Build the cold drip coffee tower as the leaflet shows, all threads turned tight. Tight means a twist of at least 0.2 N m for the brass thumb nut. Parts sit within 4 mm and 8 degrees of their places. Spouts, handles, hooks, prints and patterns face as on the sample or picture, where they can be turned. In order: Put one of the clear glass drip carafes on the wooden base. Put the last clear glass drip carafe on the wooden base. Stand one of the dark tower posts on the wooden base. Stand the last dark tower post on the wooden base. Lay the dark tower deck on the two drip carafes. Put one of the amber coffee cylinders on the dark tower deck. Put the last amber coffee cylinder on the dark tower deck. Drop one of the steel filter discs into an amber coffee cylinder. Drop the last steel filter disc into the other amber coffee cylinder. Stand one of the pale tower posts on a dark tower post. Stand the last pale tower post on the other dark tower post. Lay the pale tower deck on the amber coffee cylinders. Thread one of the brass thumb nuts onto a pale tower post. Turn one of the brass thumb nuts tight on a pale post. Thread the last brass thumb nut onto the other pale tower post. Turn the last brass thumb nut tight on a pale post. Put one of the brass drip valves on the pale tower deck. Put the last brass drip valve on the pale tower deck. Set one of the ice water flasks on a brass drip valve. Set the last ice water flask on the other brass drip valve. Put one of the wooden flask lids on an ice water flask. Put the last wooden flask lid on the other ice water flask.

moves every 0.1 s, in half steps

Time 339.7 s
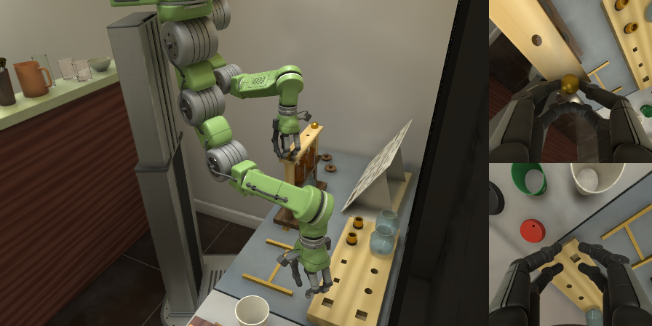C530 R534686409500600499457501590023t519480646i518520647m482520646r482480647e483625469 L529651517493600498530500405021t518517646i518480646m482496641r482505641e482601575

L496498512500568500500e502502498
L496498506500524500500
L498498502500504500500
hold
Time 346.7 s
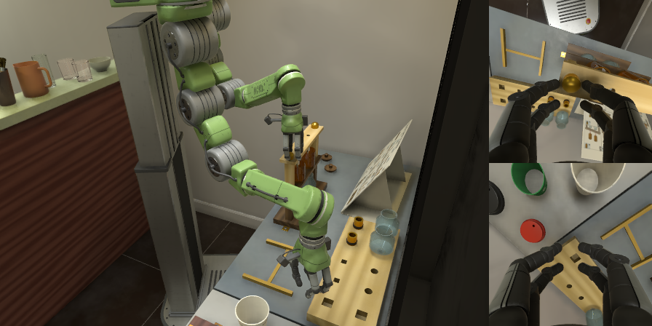C530 R534686409500600499457501590023t519480646i518520647m482520646r482480647e483625469 L537650517506600499525500597033t518524646i518476647m482476647r482524646e485614572

hold
hold
hold
Lt500495500i500506500m500505500r500495500
Lt500489500i500512500m500511500r500489500
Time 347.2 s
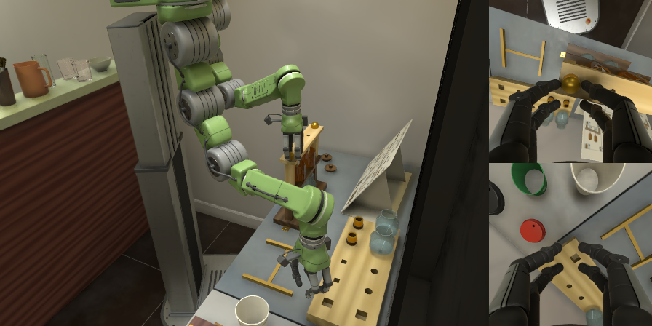C530 R534686409500600499457501590023t519480646i518520647m482520646r482480647e483625469 L537650517506600499526500597028t518522647i518478647m482478647r482522646e485614572

L498500502t500496499i500507498m500507498r500494498
Lt500486494i500522490m500521491r500480491
Lt500473486i500538477m500534480r500467480
Lt500467481i500545470m500537475r500463475
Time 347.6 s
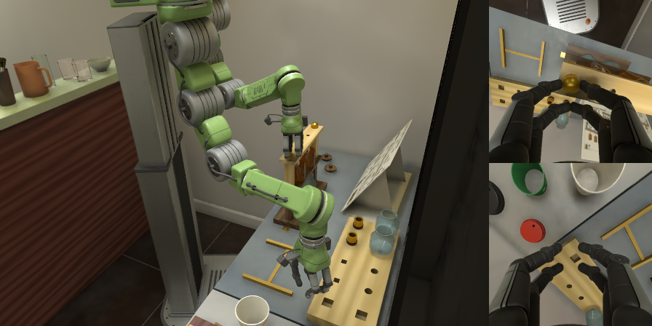C530 R534686409500600499457501590023t519480646i518520647m482520646r482480647e483625469 L537650517506600499526499597022t518519646i518481646m482495640r482505640e485614572

Lm500528481r500472482
L498498502t500466481i500547469m500529480r500470480
hold
L498498500
hold
L498498502
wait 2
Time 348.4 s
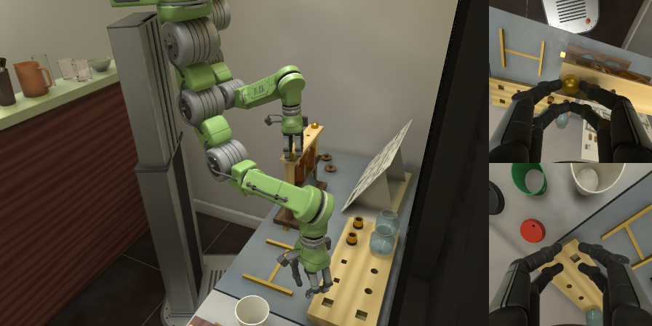C530 R534686409500600499457501590023t519480646i518520647m482520646r482480647e483625469 L537651517507600499526499597021t518518645i518481646m482495641r482504640e485615572

L496498496498538500500
L492498492498578500500
L490498490500592500500
L488498492500586500500
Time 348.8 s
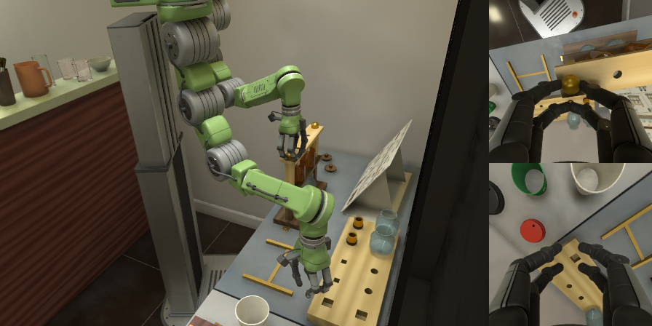C530 R534686409500600499457501590023t519480646i518520647m482520646r482480647e483625469 L536651515505600496571500570021t519518645i518481646m482495641r482504640e484613573

L492498496500554500500
L494498500500520500500
hold
hold
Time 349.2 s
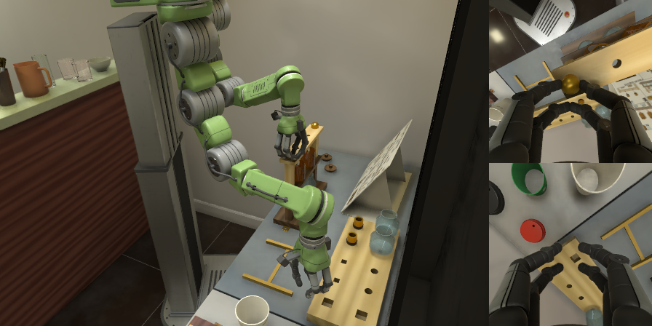C530 R534686409500600499457501590023t519480646i518520647m482520646r482480647e483625469 L535651515504600495581500558021t519518645i518481646m482495641r482504640e484612573

L492498498498542500500
L488498496498576500500
L490498498500558500500
hold
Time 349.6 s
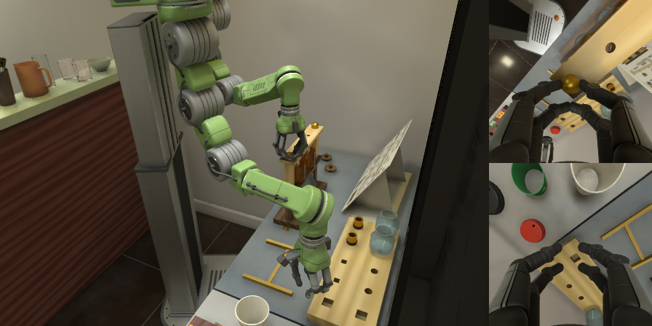C530 R534686409500600499457501590023t519480646i518520647m482520646r482480647e483625469 L534651514502600493597500525021t520518645i518481646m482495641r482504640e484611573

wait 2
Lt499482493i500527488m500517491r500484491
Lt500501500i500501500m500501500r500499500
L498498502i500499500m500499500r500501500
Lt500501500i500499500r500501500
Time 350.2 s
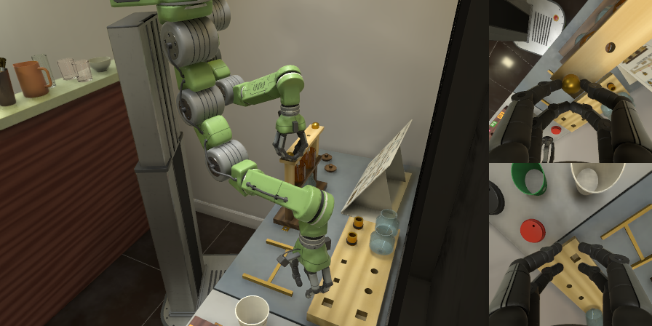C530 R534686409500600499457501590023t519480646i518520647m482520646r482480647e483625468 L534650514502600493597500525025t520521646i518480646m482493642r482506641e484611573

L498500502500502500500t500501499i500498499m500499499r500501499
Lt500502500i500498500m500498500r500502500
Lt499505500i500495500m500488503r500511503
Lt498506501m500486504r500514504
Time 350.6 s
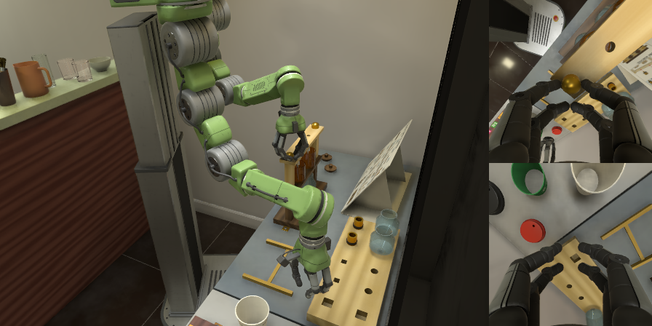C530 R534686409500600499457501590023t519480646i518520647m482520646r482480647e483625468 L534651514502600493597500524030t520524646i518477646m482490642r482510642e484611573

Lt499504501m500486504r500514504
Lt499500501m500491503r500510503
hold
L498498502m500497501r500503501
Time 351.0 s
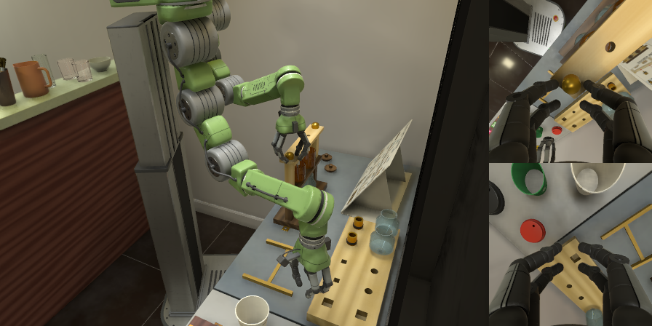C530 R534686409500600499457501590023t519480646i518520647m482520646r482480647e483625469 L534651514502600493597500524036t519527647i518474646m482476646r482524646e484611573

L498496502r500502500
hold
Lm500499500r500501500
L498498502
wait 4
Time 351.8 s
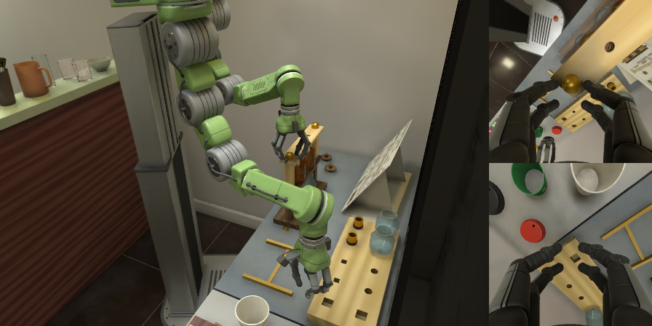C530 R534686409500600499457501590023t519480646i518520647m482520646r482480647e483625469 L534650514502600493597500524036t518526647i518474646m482474647r482526646e484611573

L498486502
L498472502
L498472504
L498478504
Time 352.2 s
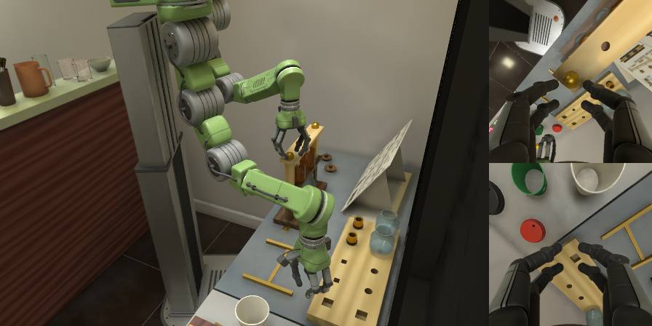C530 R534686409500600499457501590023t519480646i518520647m482520646r482480647e483625469 L534646514502600493597500524036t518526647i518474646m482474647r482526646e484609573

L498486502
hold
hold
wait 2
L498500500t500497500i500502500m500503500r500498500
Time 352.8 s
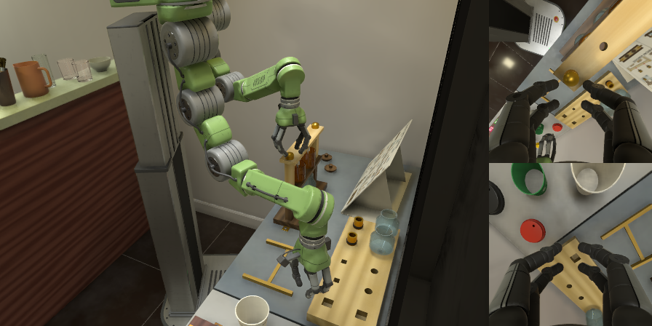C530 R534686409500600499457501590023t519480646i518520647m482520646r482480647e483625469 L534644514502600493597500524036t518526647i518474646m482474647r482526646e485608572

Lt500495500i500504500m500505500r500496500
L498500500t500495500m500505500r500496500
Lt500495500i500504500m500505500r500496500
Lt500495500i500504500m500505500r500496500
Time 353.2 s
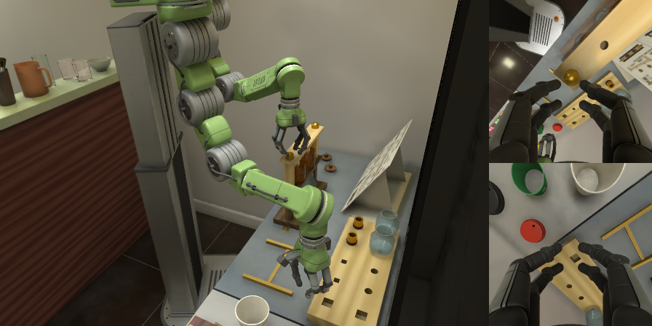C530 R534686409500600499457501590023t519480646i518520647m482520646r482480647e483625469 L534645513502600493597500524026t518520647i518478646m482479647r482522646e485608572

Lt500495500i500504500m500505500r500496500
Lt500495500i500504500m500505500r500496500
Lt500495500i500504500m500505500r500496500
Lt500495500i500504500m500505500r500496500
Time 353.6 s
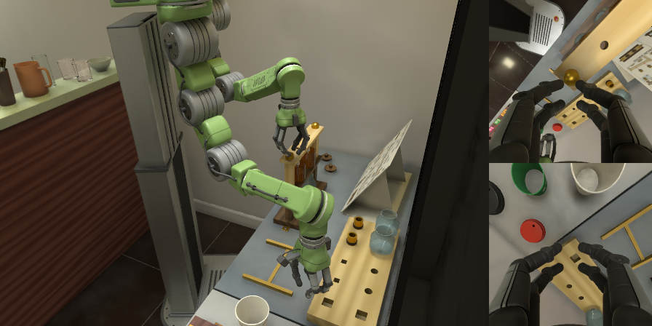C530 R534686409500600499457501590023t519480646i518520647m482520646r482480647e483625469 L534645513502600493597500524015t518514647i518483646m482485647r482517646e485608572

Lt500495500i500504500m500505500r500496500
Lt500495500i500504500m500505500r500496500
L498500502t500495500i500504500m500506500r500496500
L498504502t500495500i500504500m500506500r500496500
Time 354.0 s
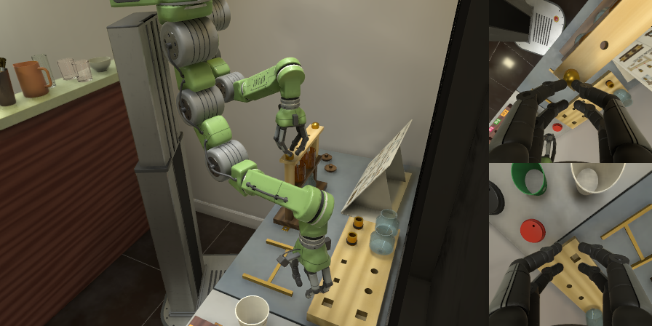C530 R534686409500600499457501590023t519480646i518520647m482520646r482480647e483625469 L534645513502600493597500524005t518508647i518487646m482491647r482513646e485608572

L498508502i500504500m500505500r500496500
Li500504500r500496500
Li500504500r500496500
Li500505500r500495500
Li500505500r500495500
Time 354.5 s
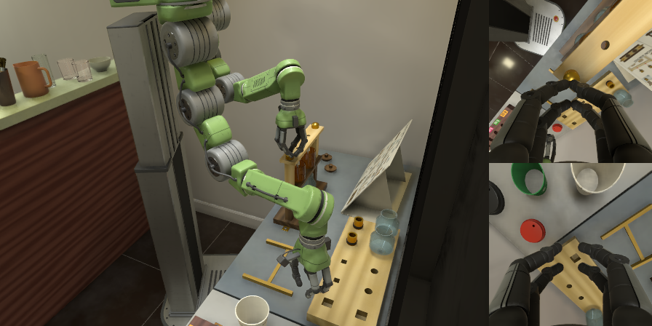C530 R534686409500600499457501590023t519480646i518520647m482520646r482480647e483625469 L534646513502600493597500524000t518505647i518492647m482494647r482508647e485608572

Lt500495498i500506497m500508497r500494497
Lt500490495i500513493m500515492r500487493
Lt500491496i500511494m500513493r500489494
Lt500496498i500505498m500506497r500495498
L498502504t500497498i500504498r500496498
L498506506i500504498m500505497e496500504
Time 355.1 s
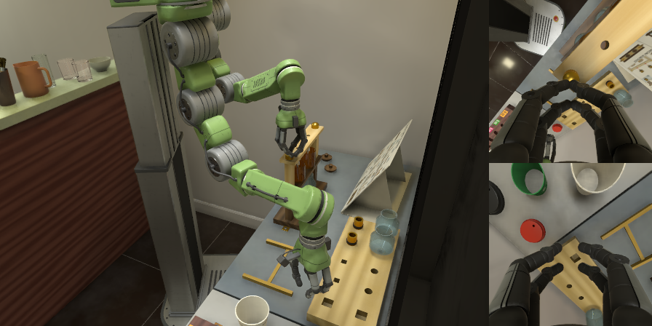C530 R534686409500600499457501590023t519480646i518520647m482520646r482480647e483625469 L534646514502600493597500524000t518504646i518492647m482495647r482508646e485609572

L500510508m500505498r500496498e496502506
L500514508t500493497i500512495m500512494r500489495e498506506
L500518508t500481489i500528483m500528482r500472483e496508504
L498522508t500471480i500541469m500541467r500460469
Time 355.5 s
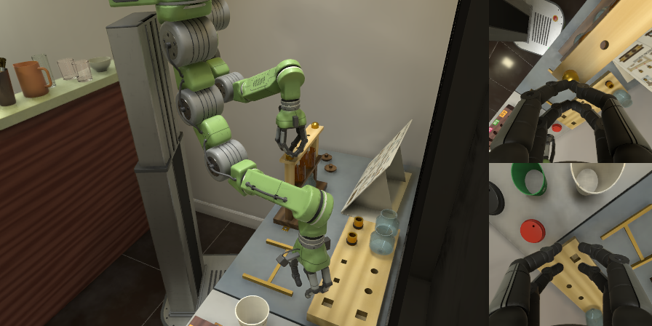C530 R533686409500600499457501590023t519480646i518520647m482520646r482480647e483625469 L535646514502600493597499524000t518503645i518492646m482496646r482506646e484608573

L498526510t500470479i500543467m500541465r500459467
L498530510t500471480i500541469m500541466r500460468
L498532510i500542469
L498532510r500459469
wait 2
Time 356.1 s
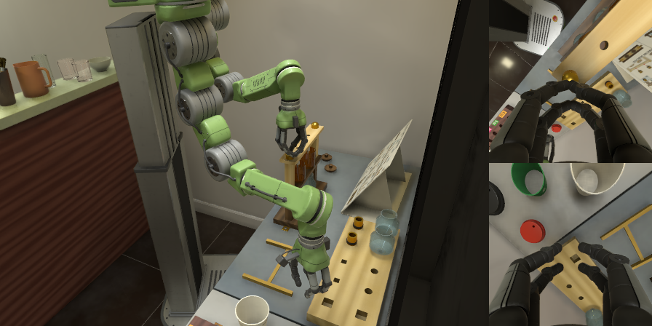C530 R533686409500600499457501590023t519480646i518520647m482520646r482480647e483625468 L535646514502600493597499524000t518502645i518493645m482497645r482506645e485608573

L496514506t500474483i500538473m500537471r500463473
L494498502t500488493i500523488m500520487r500479488
L496486500t500506500i500501499m500497498r500500499
L498478500t500512502i500492502m500488501r500509502
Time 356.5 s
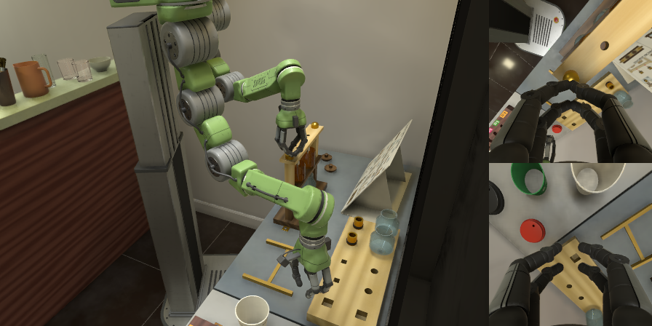C530 R534686409500600500457500590023t519480646i518520647m482520646r482480647e483625469 L534645514501600494597500524000t518504645i518493645m482495645r482506645e485607573

Lm500490501r500509501
L496494502
hold
Lt500501500
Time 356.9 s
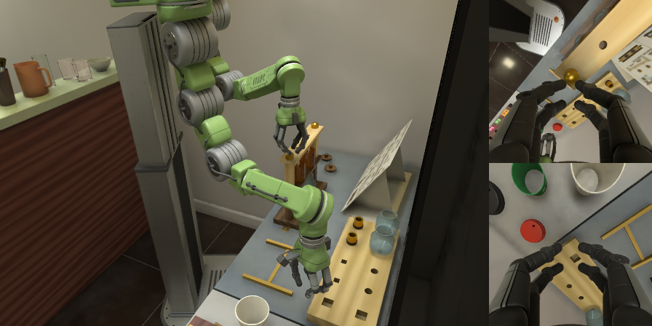C530 R533686409500600499457501590023t519480646i518520647m482520646r482480647e483625469 L534643514502600493597500524013t518514647i518486647m482486646r482515646e485606573

L500498502
hold
R506500512500496500500t500494500i500506500m500506500r500494500 L498488502
R515504532500486500500t500489500i500511500m500511500r500489500 L496470502
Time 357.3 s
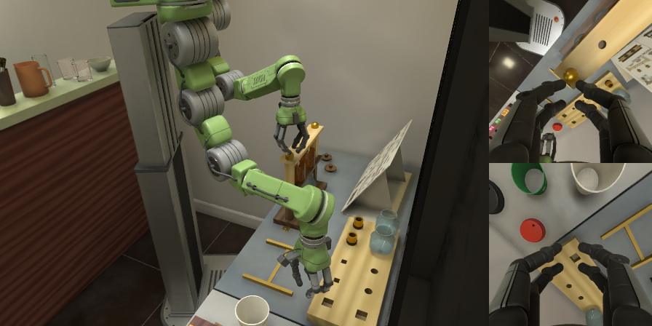C530 R534686410500600500456500590026t519479646i518521647m482521646r482479647e483625469 L534642514502600493597500524013t518515647i518485647m482485646r482515646e485606572

R529508553500476500500e500504510 L502462510e502468500
R542512573500470500500e501512526 L513472522e502470506
R552514585500464498500 L529486543500498500500
R552514587500462498500 L542498563502496500500
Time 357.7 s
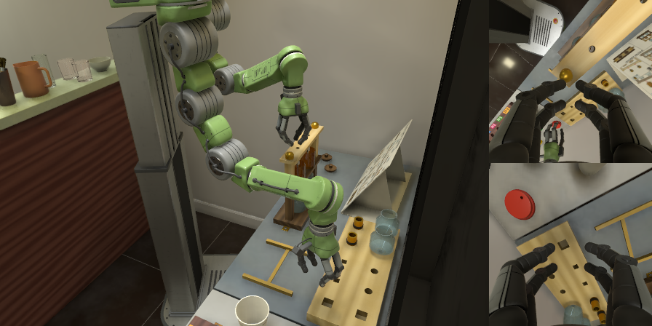C530 R541688422500600499440500580045t519469646i518530647m482530646r482470647e484627474 L536637517502600493597500524014t518515647i518485647m482485646r482515646e485601574

R552514587500462500500 L552504579502494500500
R552516587500462500500 L554510587502494500500
R552514587502462500500 L552508591502496500500
R552514585502462498500 L546510593502496500500
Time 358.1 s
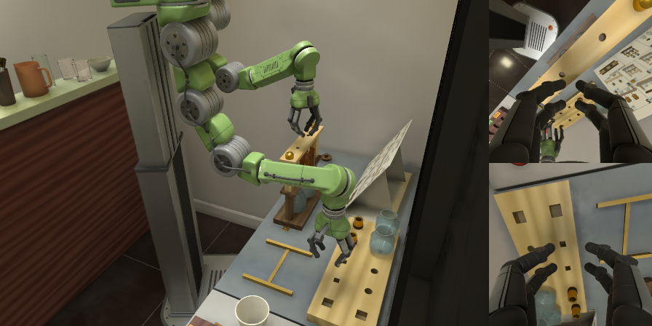C530 R555692443499600499418500557045t519469646i518531647m482531646r482469647e486627479 L549638536501600494596501528014t518515647i518485647m482485646r482515646e486600578

R552512585502464498500 L542510593502494498500
R552514587502462498500 L542508597502494498500
R552514587500462498500 L538508599504494500500
R552514585500464498500 L532510599504494500500
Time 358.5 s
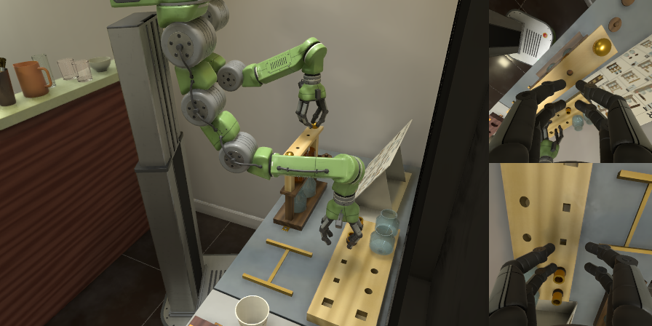C530 R566696462500600500405500531045t519469646i518531647m482531646r482469647e492626482 L559640557501600495595500533014t518515647i518485647m482485646r482515646e487600583

R552514583502464500500 L525510601502494500500
R552514583502462500500 L521510603502494500500
R544516573500468498500 L517514600504494500500
R533520557500476498500 L514522598504494500500
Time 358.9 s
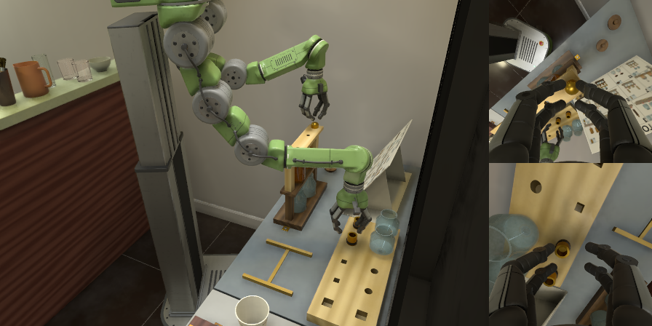C530 R578699479499600499400499505045t519469646i518531647m482531646r482469647e502623486 L564643579501600496593501537014t518515647i518485647m482485646r482515646e489600587

R519530534502484498500 L508532596
R508544514 L502544592502496498500
R498548502 L498552588504494498500
R496536498 L496554588504494500500
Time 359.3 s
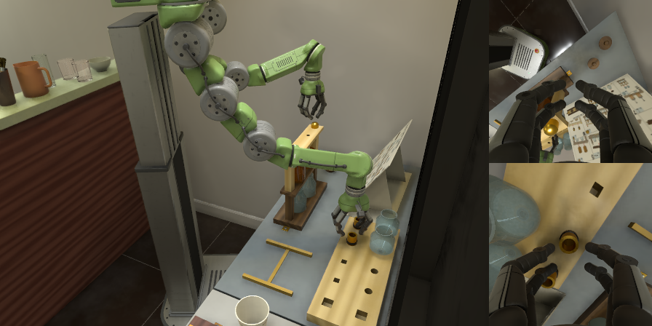C530 R581707484500600500400500498045t519469646i518531647m482531646r482469647e507621487 L565651597501600497592500540014t518515647i518485647m482485646r482515646e489604591

R498520498 L492552588502496500500
L490552588502496500500
L486554588504494500500
L482554588
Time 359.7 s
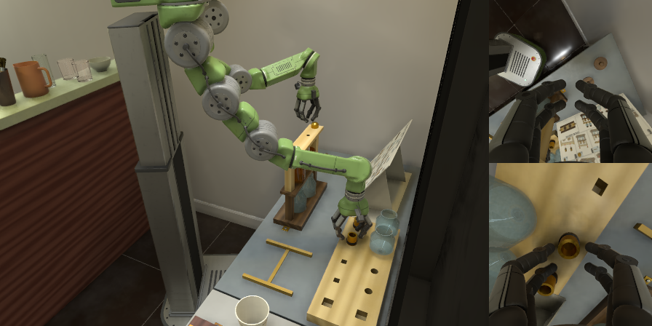C530 R581711484500600500400500498045t519469646i518531647m482531646r482469647e508620487 L564664619500600498590501543014t518515647i518485647m482485646r482515646e491608595

L480552588502496500500
L478550585502496500500
L478546577504496498500
L478538565504496498500
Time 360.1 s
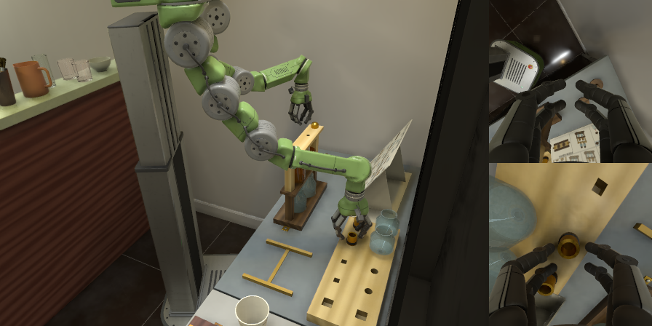C530 R581711484500600500400500498045t519469646i518531647m482531646r482469647e508621487 L559676638500600499589500546014t518515647i518485647m482485646r482515646e492611600

L483528550
L487518532502498500500
L492508514
L496500504
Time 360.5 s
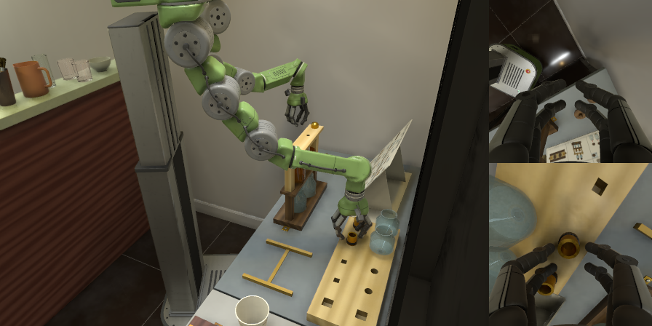C530 R581711484500600500400500498045t519469646i518531647m482531646r482469647e508621487 L557680646500600500588500547014t518515647i518485647m482485646r482515646e492612603

hold
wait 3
R498498498
R498498496 L498500496
hold
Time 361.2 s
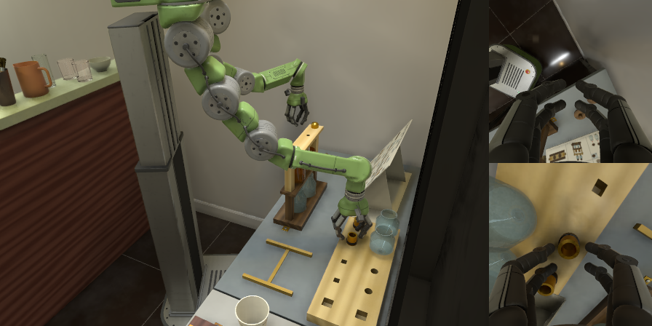C530 R581711484500600500400500498045t519469646i518531647m482531646r482469647e508620487 L557680646500600500588500548014t518515647i518485647m482485646r482515646e492612603

hold
hold
Rt500505500i500494500m500495500r500506500
Rt500511500i500489500m500489500r500512500
Rt500511500i500488500m500489500r500513500
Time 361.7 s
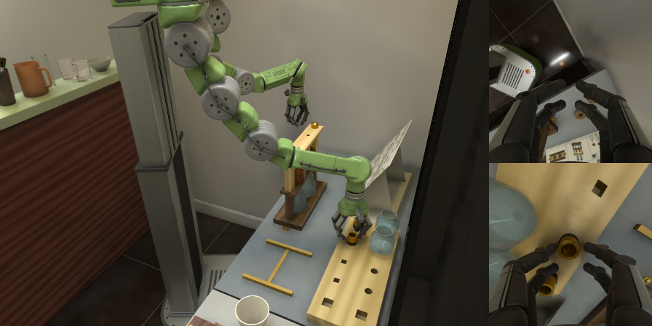C530 R581711484500600500400500498036t519474646i518526647m482527646r482474647e508620487 L557680645500600500588500548014t518515647i518485647m482485646r482515646e492612602

Rt500511500i500488499m500489500r500512499
Rt500498500i500498500m500495500r500506500
Ri500500499m500495500r500505499
Rt500504499i500496499m500499500r500501500
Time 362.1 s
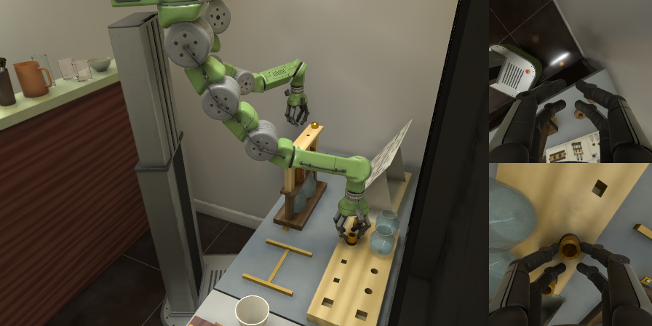C530 R581711484500600500400500498029t519476647i518521647m482517646r482485647e508620487 L557680645500600500588500547014t518515647i518485647m482485646r482515646e492612602

Rt500511497i500488496m500491497r500509496
Rt500517495i500479493m500484493r500517493
Rt500519493i500474489m500480490r500520490
Rm500486493r500514493
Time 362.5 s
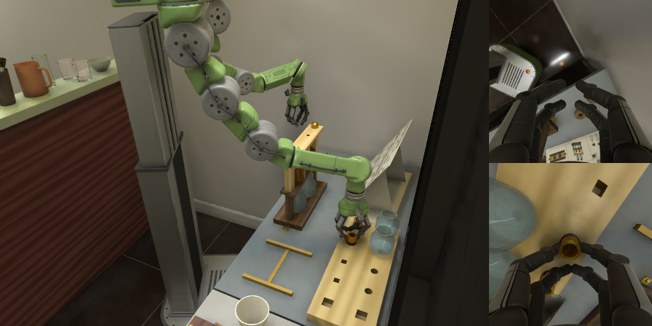C530 R581711484500600500400500498024t519479647i518520647m482507642r482495642e508620487 L557680645500600500588500547014t518515647i518485647m482485646r482515646e492612602

Ri500474489
Rm500489495
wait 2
R498474500
R496450500
R494436506
